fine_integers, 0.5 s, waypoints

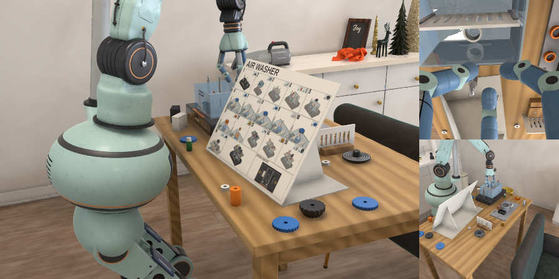R 346 187 179, 1 -8 -100, 85 -52 5, 27, tips 0 -22 147, 18 11 147, -18 11 147. Base. Camera -190 -1205 496, 28 90 -34, 95 -31 -4
34626,18654,17893,26750,14988,-553,2684,0,-2161,14678,1849,1078,14685,-1831,1076,14683,0,0,0

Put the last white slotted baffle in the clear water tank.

44260,1978,15266,27037,15415,-243,2716,0,-2144,14673,1857,1095,14693,-1858,1018,14706,3,1,0
